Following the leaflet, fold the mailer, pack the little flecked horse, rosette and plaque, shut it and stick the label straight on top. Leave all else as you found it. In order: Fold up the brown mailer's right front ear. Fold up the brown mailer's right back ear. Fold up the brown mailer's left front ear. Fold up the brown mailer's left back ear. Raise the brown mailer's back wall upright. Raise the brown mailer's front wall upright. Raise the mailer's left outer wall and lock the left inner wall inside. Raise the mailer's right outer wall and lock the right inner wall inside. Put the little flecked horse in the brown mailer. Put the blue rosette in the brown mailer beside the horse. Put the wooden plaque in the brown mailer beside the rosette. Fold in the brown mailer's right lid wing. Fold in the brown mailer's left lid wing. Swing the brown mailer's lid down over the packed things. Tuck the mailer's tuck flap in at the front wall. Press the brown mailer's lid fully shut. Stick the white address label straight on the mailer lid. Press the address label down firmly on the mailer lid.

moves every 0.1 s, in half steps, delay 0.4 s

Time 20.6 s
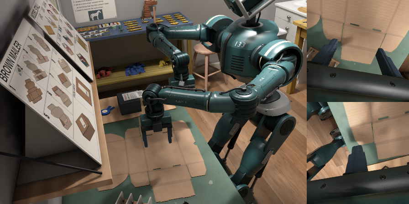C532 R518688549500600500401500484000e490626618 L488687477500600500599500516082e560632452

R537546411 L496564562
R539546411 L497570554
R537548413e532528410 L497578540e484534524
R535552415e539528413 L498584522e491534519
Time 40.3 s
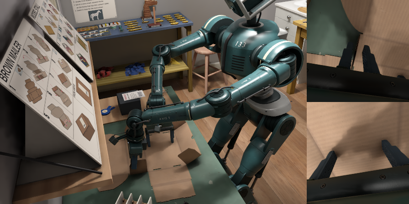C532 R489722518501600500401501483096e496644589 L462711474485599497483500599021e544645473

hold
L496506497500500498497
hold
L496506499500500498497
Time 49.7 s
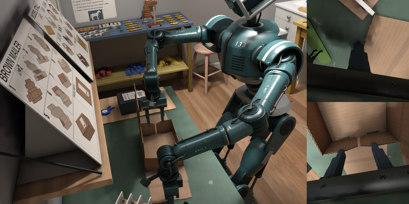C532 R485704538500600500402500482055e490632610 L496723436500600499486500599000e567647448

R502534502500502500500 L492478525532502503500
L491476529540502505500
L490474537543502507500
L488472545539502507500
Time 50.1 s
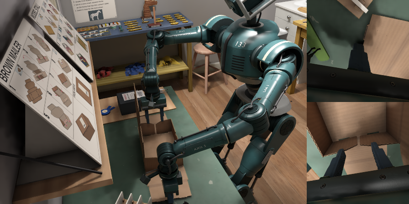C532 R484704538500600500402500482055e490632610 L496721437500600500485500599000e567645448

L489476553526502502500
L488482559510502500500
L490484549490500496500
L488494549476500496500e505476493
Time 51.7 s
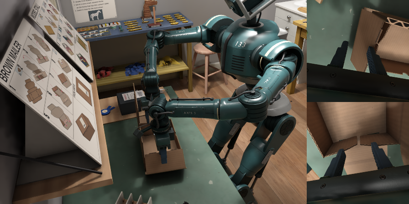C532 R484704537500600499401500483055e490632611 L492693465499600501485499599041e565633448

L492532537528500505500
L492538533526500504514
L493542527522500502500
L494542525518500503487
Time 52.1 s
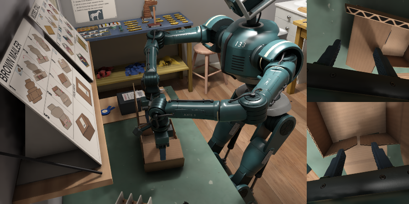C532 R484704537500600498401500483055e490632611 L491694474497598520486480597070e566636448

L494530521507498509500
L495516515495494515477
L496514511487492516500
L497520508482492513488
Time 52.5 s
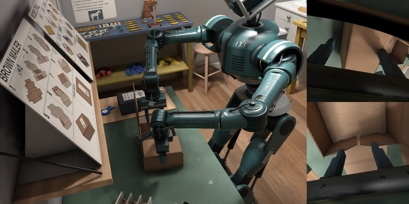C532 R484704537500600499401500483055e490632611 L490701482494592539487461591093e566643448

L497522506478496510500
L499524508479498506500e494488501
L499526508481498505500
L497528506481500505487
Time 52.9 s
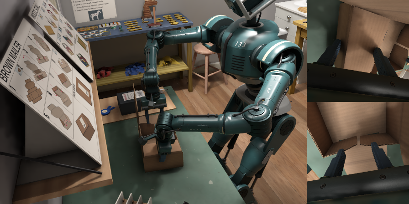C532 R484704537500600499401500483055e490632611 L489705485482592535487462592065e571645446

L498526502483500505500
L497526506485500506500
L499528508485500506500
L499526504485500508490
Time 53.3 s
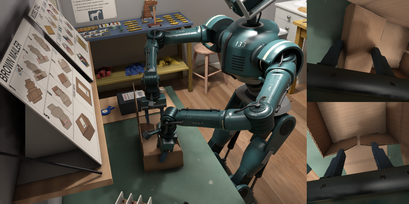C532 R484704537500600499401500483056e490632611 L489708485475595520486476596062e570643445

L500532498484500511490
L500536498487500516490
L501540496493500517490
L501538494497502516490
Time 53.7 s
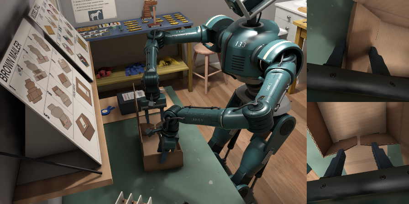C532 R484704537500600499401500483056e490632611 L489710484470595505486491599050e570642446

L503540496499502508490
L503538496500500502480
L503532496
L504528499
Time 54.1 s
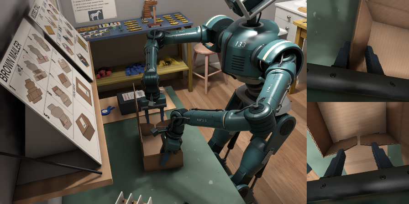C532 R484704537500600499401500483056e490632611 L489714482458590494485500599031e572644445

L503526505498502498500
hold
hold
hold
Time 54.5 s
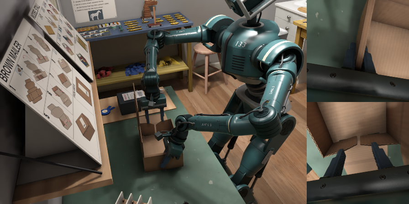C532 R485704537500600499401500483056e490632611 L489717479453588494485499599009e575646443

L502520498498500498504
L503516492496500497509
L502512486489500496500e491492503
L503510484482500497500
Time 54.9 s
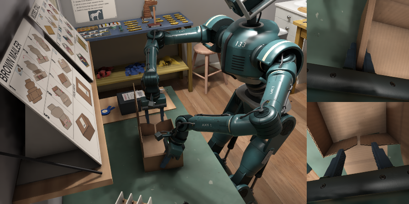C532 R485704537500600498401500483056e490632611 L489717479452588494486499599009e575646443

L502508486486500500500
L502512490
L500526490
L500542486
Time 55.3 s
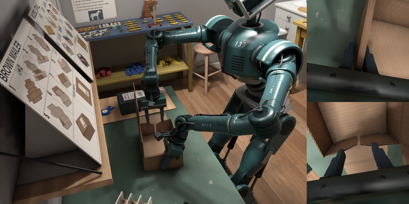C532 R485704537501600498401500483056e490632611 L490718479454588492486502599018e574645444

L500542486
L502540486
L500538486496498499500
L500538486
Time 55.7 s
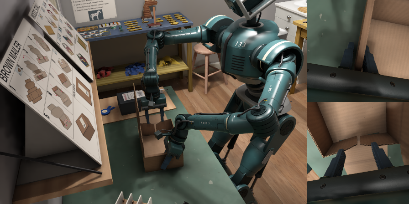C532 R485704537501600498401500483056e490632611 L490718478454588487487507599018e573645444

hold
hold
L499524492506498503490
L498514498513498504500
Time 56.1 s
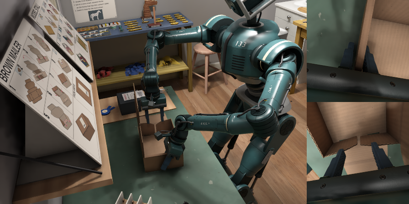C532 R485704537501600498401500483056e490632611 L490719478455588488487507599018e573646444

L497512495510498504500
L497512491501500504500
hold
L498512489497502504497
hold
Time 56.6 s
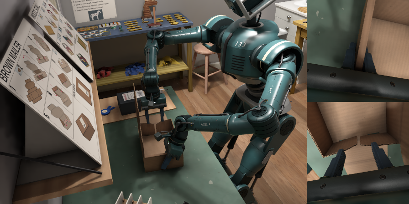C532 R485704537501600498401500483056e490632611 L490719479455589493486501599010e574646444

hold
L498512489497502504504
L498512486495502503509
L499512482487502502500
L499514480482500501500
L499514482486500502500
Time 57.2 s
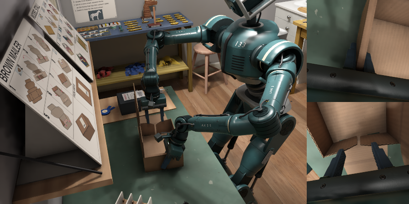C532 R485704537501600498401500483056e490632611 L490719479455589494486499599009e575646443

L498518486494500501500
L501536484
L501554482
L501556480
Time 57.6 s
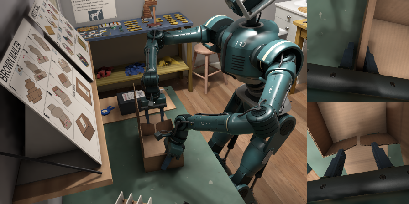C532 R485704537501600498401500483056e490632611 L490718478455588488487507599018e574646444

hold
hold
hold
L500534486504498503490
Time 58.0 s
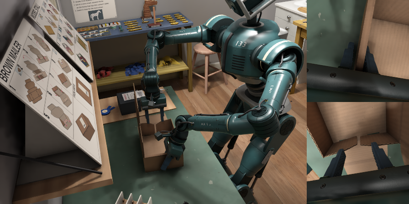C532 R485704537500600498401500484056e490632611 L490719478454588489487506599018e574646444

L497518491511498504500
L497514491509498506500e513504494
Le507500497
hold
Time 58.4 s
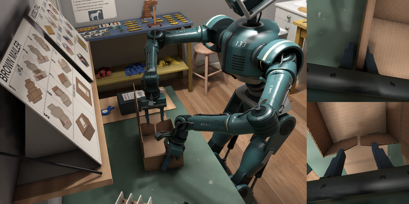C532 R485704537501600498401500484056e490632611 L490719479456589491487504599015e574646444

L498514487497500506497
hold
hold
L498512486497500506504
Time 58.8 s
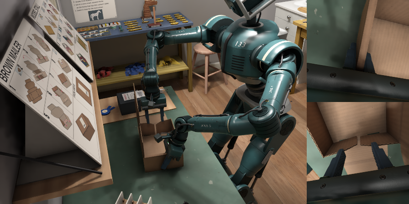C532 R485704537501600498401500484056e490632611 L490719479456589495486499599009e575646444

L499512484495500505509
L499514480491500503500
L499516480487500502500
L499516482489500502500
L499520484
L499538482
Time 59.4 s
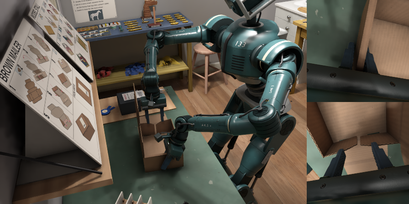C532 R485704537501600498401500484056e490632611 L490718479455589493486501599018e574645444

L501556480
L501560480
L501558480496500499500
hold
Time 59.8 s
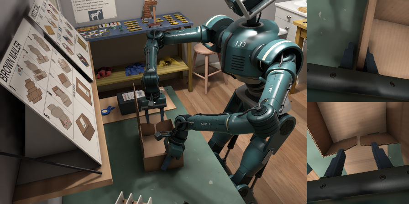C532 R485704537501600498401500484056e490632611 L490718478455589489486505599018e574646444

hold
L499552480
hold
L499550480497498506490
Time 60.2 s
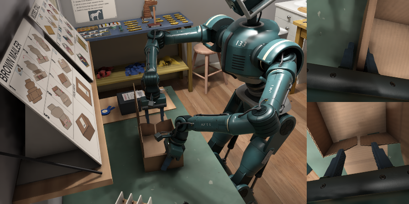C532 R485704537500600498401500484056e490632611 L490719478456589490487505599018e574646444

R501532508 L498538487503498507500
R500524512 L497524491509498508500
R500502512 L496522487
R498480510504502501460 L498520486
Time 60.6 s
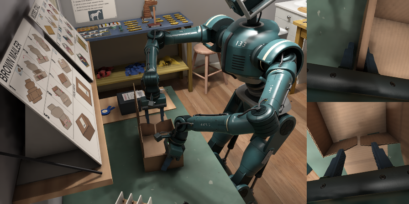C532 R485704537501600498401500484056e490632611 L491719478456589490487505599018e573646444

R494464513502524500460 L512520478497498506497
R490464525502548500460e500470524 L525518470
R494482535500558500460 L534516469
R499498542500558502465 L536514470
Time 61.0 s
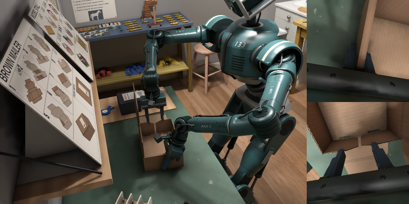C532 R485703539501600500401501484056e490632612 L490719479456590495487499599009e575646443

R502510545500558500500 L535514472
R503516543500560500500 L533514473
R505520543500560500500e504504537 L521518481
R505522543500558498500e505500539 L510522490
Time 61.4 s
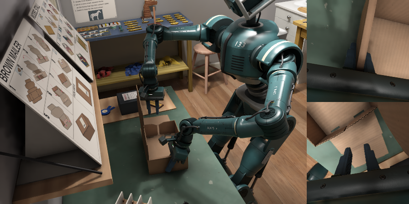C532 R483697546500600500402500519022e490627618 L496719474456589494486499599009e580645441

R503520543500558498500 Le504504499
R505520541500558500500 L505524493
R505518541500558500500
R505518543500560500500
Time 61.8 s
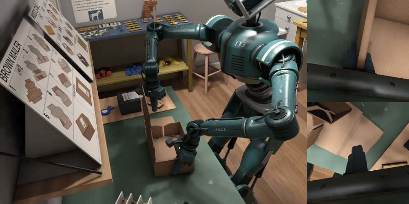C532 R484701557500600499424501565000e491627630 L501719471455589494486499599009e587645438

R505520541500560498500
R503520539500554498500
R502512523502532500500
R501504506502510500500
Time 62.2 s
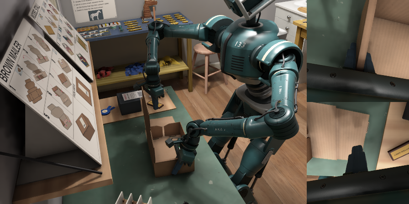C532 R485704566500600499455501589000e492629637 L501719471456589494486499599009e586644438

hold
R498500498500500500500
hold
R498504500
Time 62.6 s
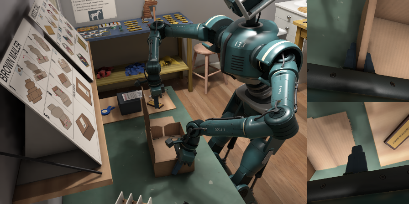C532 R486707572500600500485500599000e494631644 L501719471456589494486499599009e586644438

R493524505e500502500
R490548509
R493558505500498500500
R496558501
R500546498
R501532492
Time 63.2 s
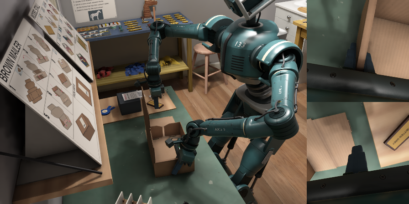C532 R485709573500600500485500599000e494631644 L501719471456590494486499599009e586644438

R502516478
R503504468
R503500472
R503494482
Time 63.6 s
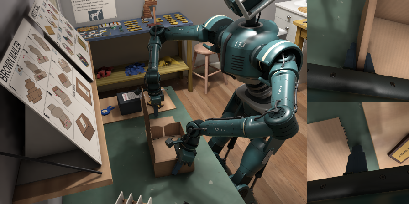C532 R485722574500600500485500599000e494637641 L501719471456590494486499599009e586644438

R503486484490500498500
R503476484480500497500
R503470480468498495500e516490549
R502468476461498493500
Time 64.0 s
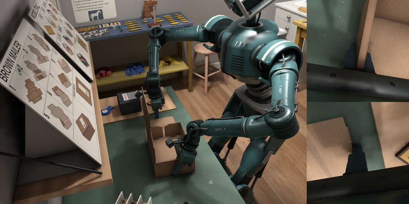C532 R485722571500600501485499599000e493638638 L501719470456590494485500599009e586644438

R503466468459500493500
R506466463462500496500
R508468453474500498500
R509476447490498498500
